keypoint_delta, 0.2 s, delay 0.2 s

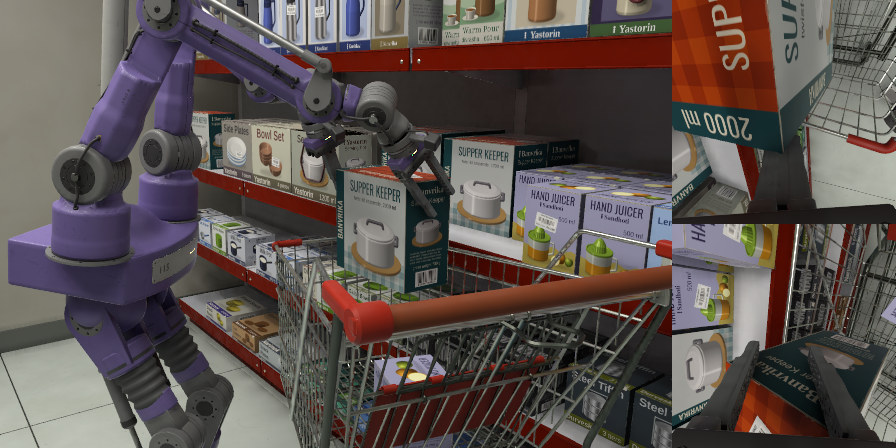R 204 233 1232, 55 77 32, -63 63 -45, 51. L 10 240 1422, 31 91 28, -76 41 -51, 0. Camera 1199, 0 22 97, 100 0 0

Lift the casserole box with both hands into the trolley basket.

R490600512506494499502501494 L511597491491502501492503501
